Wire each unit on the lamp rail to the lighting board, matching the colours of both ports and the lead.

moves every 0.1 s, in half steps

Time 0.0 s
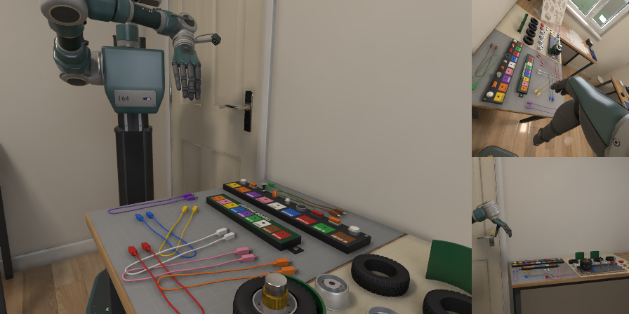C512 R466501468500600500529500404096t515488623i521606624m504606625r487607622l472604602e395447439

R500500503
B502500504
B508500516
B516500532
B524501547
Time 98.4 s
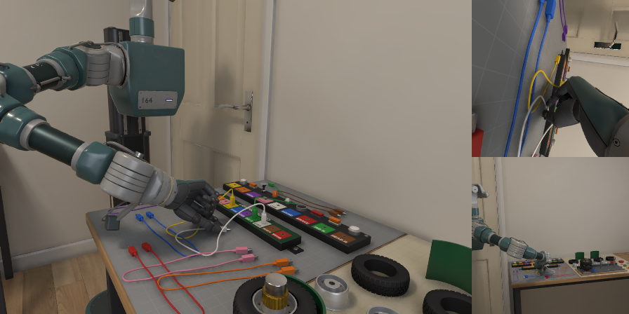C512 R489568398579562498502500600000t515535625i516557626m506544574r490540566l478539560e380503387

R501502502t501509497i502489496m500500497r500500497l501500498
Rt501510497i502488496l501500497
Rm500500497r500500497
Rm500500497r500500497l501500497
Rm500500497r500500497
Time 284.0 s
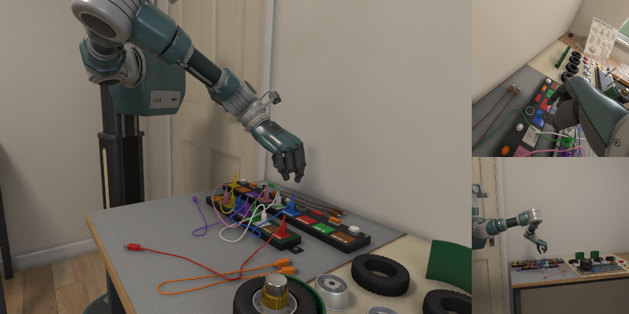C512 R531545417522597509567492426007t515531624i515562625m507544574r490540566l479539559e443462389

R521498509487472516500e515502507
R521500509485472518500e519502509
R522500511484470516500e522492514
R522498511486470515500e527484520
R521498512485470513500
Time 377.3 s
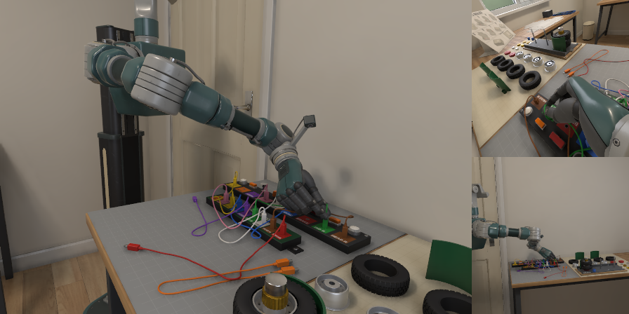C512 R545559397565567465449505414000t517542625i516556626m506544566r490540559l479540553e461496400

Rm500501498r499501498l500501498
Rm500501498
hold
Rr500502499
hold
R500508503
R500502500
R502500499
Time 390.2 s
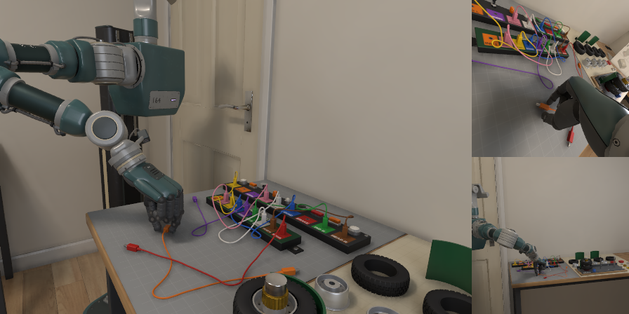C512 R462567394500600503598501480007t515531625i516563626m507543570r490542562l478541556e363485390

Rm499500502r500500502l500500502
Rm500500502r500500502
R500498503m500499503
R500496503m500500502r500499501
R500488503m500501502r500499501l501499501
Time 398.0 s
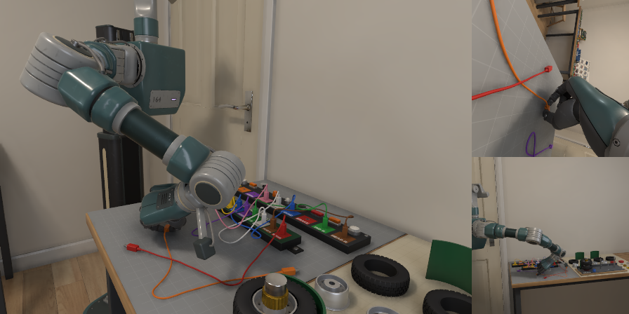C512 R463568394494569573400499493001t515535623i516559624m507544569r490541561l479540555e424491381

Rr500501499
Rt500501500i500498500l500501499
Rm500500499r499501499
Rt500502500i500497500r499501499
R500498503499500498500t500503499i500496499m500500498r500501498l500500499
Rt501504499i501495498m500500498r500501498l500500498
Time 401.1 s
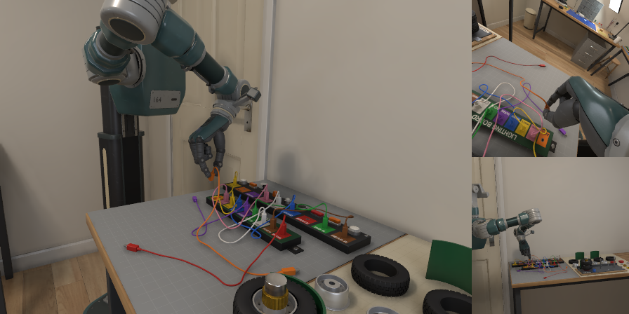C512 R484545424515597480422500438000t515537624i516558625m507545564r490543557l478541552e452462394

R518506539476482480500
R515514536476482480500
R511520529475482478500
R507522524477482477500
R504522519479482478500
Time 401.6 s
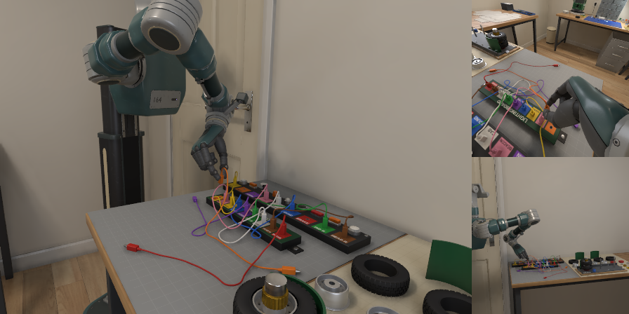C512 R489549430538585464433499425000t515537624i516558625m507545564r490543557l478541552e466465405

R501516512483486480500
R497510507488490486500
R500504503494494492500
R500502503
hold
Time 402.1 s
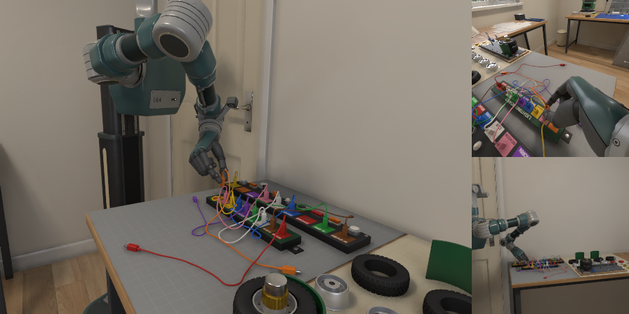C512 R489551431548579462439499421000t515537624i516558625m507545564r490543557l478541552e470468409

hold
hold
R495508518496500501500
R492516530490500500500
R491522533488500501500
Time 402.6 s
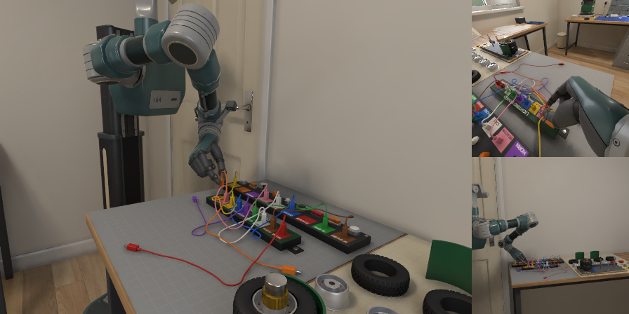C512 R488553435548577458439496421000t515537624i516558625m507545564r490543557l478541552e474471412

R492524527488500501500
R494524516e520522525
R497520507
R498512501
R498510501
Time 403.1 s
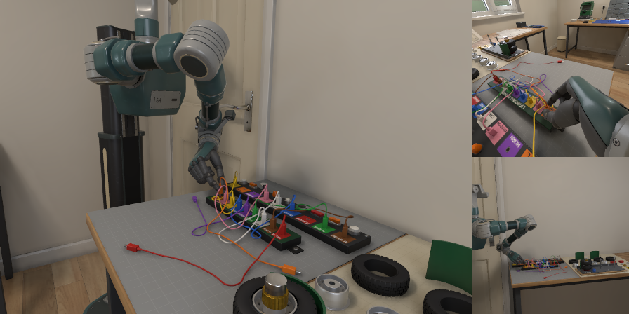C512 R487558437548575455439492421000t515537624i516558625m507545564r490543557l478541552e478477418

R500508503
R500506503
R500506503
R500506503t501507498i501492498m500500499
Rt501509497i502490497
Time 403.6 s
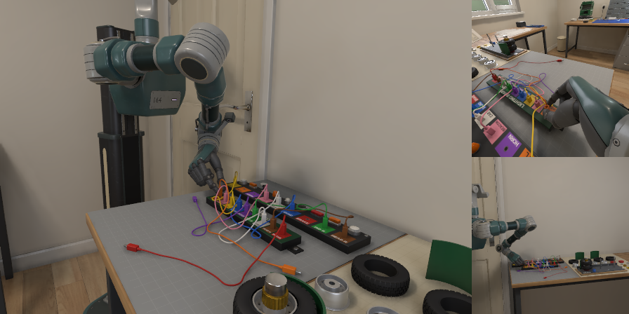C512 R487560437548575455439492421000t516537624i516557625m507545563r490543557l478541552e479478419

R501504502t501511497i502489496
Rt501513496i502487495
Rt501515495i502486494
Rt501517494i503484494l500500499
hold
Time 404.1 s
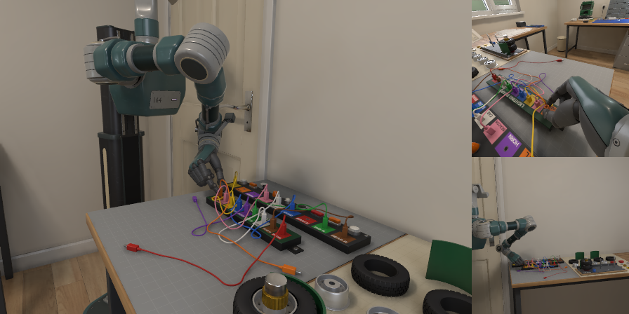C512 R487560437548575455439492421000t516538624i517557625m507545563r490543556l478541551e479478419

Rt501519492i503481492
R500506503t502526488i504473486
R500508503t502527487i503472485
R501512502t502527487i504471485
R502514503
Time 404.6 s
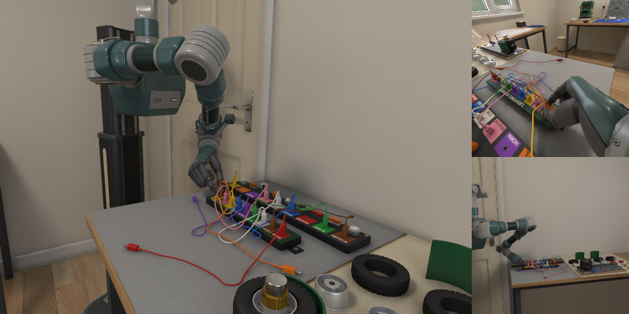C512 R487561437548575455439492421000t517539623i517557625m507545563r490543556l478541551e479479419

R502516503
R501514504
hold
R501510504501500502500
R500504503
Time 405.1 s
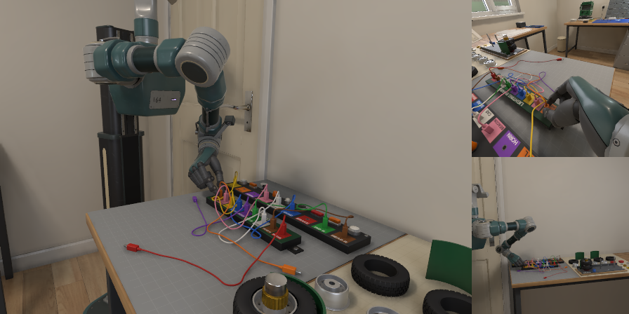C512 R487562438548575454439492422000t517539623i517558625m507545563r490543556l478541551e479480419

R501498502
R501498502
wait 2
Rt501514495i502484494
Rt501500500i500499500
Rt500499500i500501500
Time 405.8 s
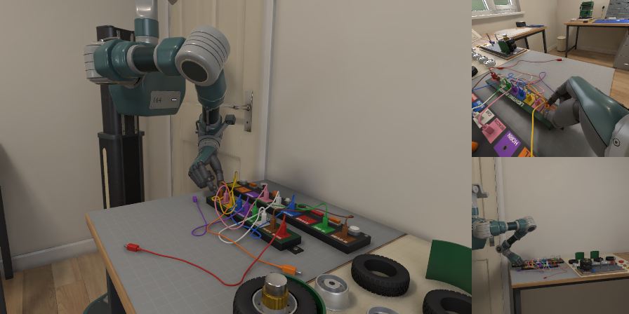C512 R487561437548575455439492421000t516538624i516559626m507545563r490543556l478541551e479480419

Rt500499500i500501500
Rt500498500i500501500
Rt500497500i500502500
Ri500502499
hold
Rt500498500m500499504r500499502l501499503
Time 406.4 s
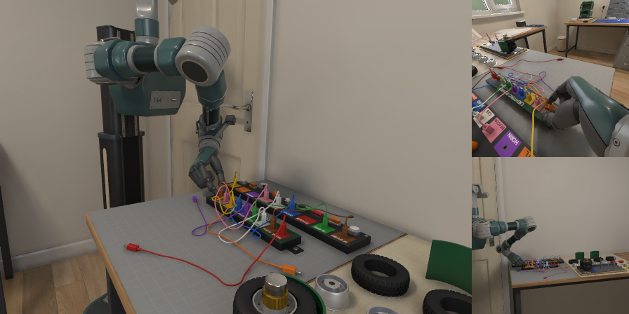C512 R487562437548575455439492421004t516534624i516562625m507545563r490543556l478541551e479480419

Rt499498500r500497504l500499503
Rt499498501m499499508r500498506l501498506
R500496503t499498501i499500501m499500505l500499504
R495488506m500501504
R486478512i499499500m500500502r500500502l500500502
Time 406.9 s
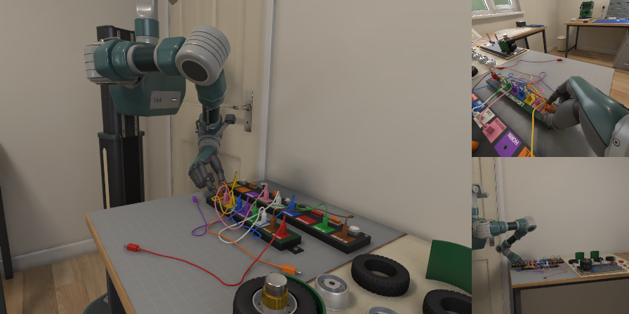C512 R487561438548576455439492421007t515531624i515563626m506544571r490540563l478539557e479479419

R478470518501502502500m500500502r500500502
R473464521505504504500m500500502r500500502l501500502
R478460521509508509500m500500502r500500502e493466490
R484460516514512517500e489444491
R491462509521514522500e476438476
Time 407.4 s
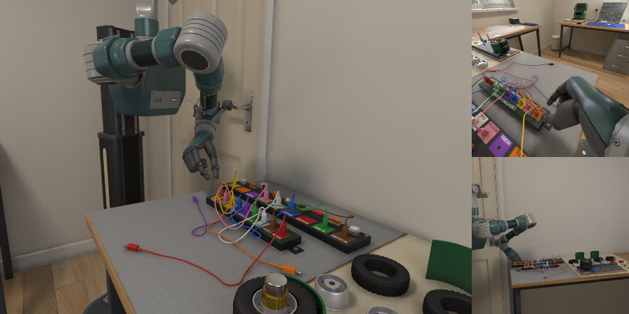C512 R481551442540582458435493424007t515531625i515562625m506544574r490540566l479539559e478471418

R496464501523514523500
R498470497522514521500
R498478494522516521500e462478460
R498486494525516522500e465472471
R495492493524514520500e465476468
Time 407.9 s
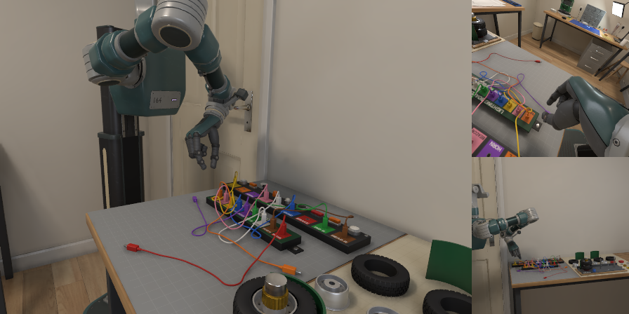C512 R479545442517595474426494433007t515531625i515562625m506544574r490540566l479539559e468462408

R494496492525514519500e465494468
R494500492525514519500
R496500491525514519500
R493500490527514518500
R493500490527516518500
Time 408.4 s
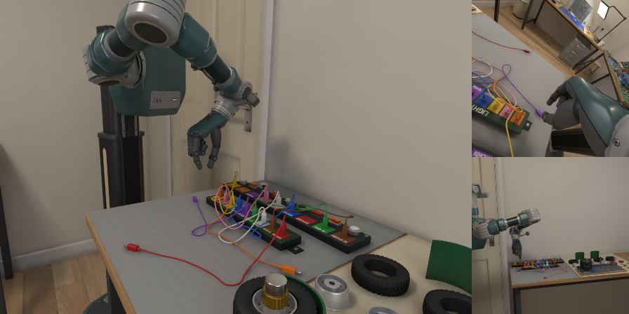C512 R477545440497600497419496442007t515531625i515562625m506544574r490540566l479539559e458463399

R493500490527516518500
R493500490528514515500
R491500491529514514500
R491506491529514514500
R491514491529514514500
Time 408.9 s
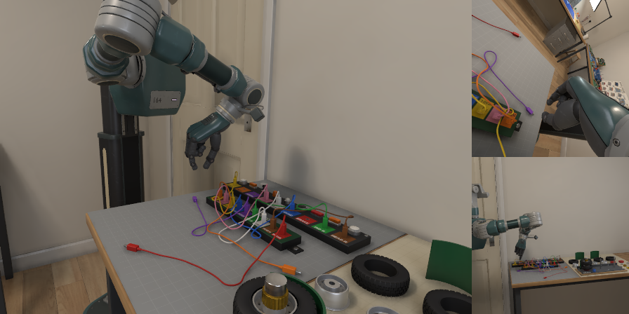C512 R475545438484595525412498453007t515531625i515562625m506544574r490540566l479539559e449469391

R493526490529514514500
R493542490531514513500
R493552493530514511500
R494556495530514508500
R498548497527512508500
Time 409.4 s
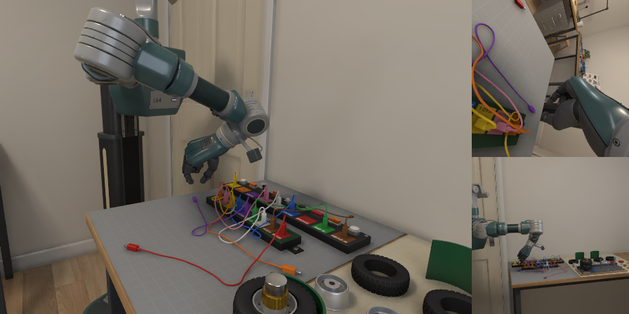C512 R473556436479582553406499465007t515531625i515562625m506544574r490540566l479539559e443481386

R498532497522508507500
R498516501512506504500
R498506501
R498500501500500500500
hold
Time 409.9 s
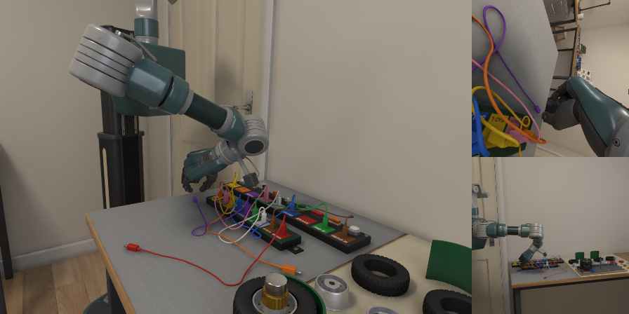C512 R473560436479575563405499469007t515531625i515562625m506544574r490540566l479539559e441487386

hold
R497506510e504500502
R494514516502500499500e504502502
R494520516
R496522512
R499520508
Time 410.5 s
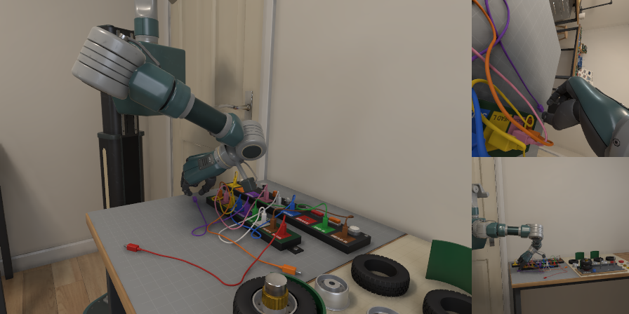C512 R472564438479574564405500469007t515531625i515562625m506544574r490540566l479539559e442488387

R499518506
R498514504
R498510501
R498506501
hold
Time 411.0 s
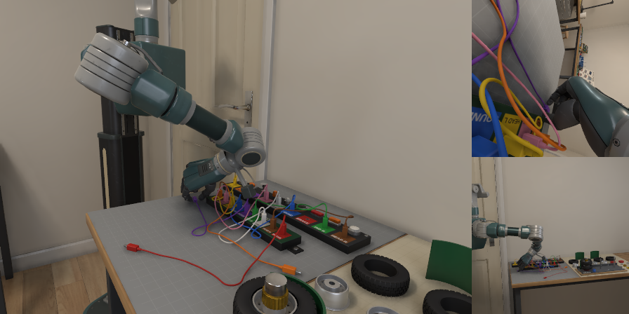C512 R472568439480574564405500469006t514531624i515562625m506544574r490540566l479539559e443490387

hold
Rt501503500i500497500
Rt502506500i501495500
Ri501495500
Rt501505500i501494500
Ri501493500
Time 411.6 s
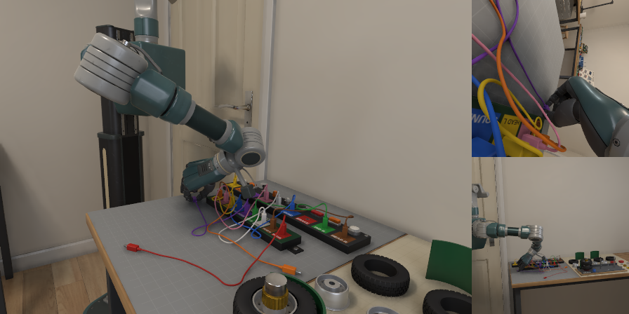C512 R471568439479574564405500469000t514536625i516559626m506544574r490540566l479539559e443490387

Rt501503499i501495498
Rt501508497i501492496m500500498r500500498l500500499
Rt502509497i502490496m500500497r500500497l500500497
Rt501509497m500500497r500500497l501500497
Ri502489497m500500497r500500497
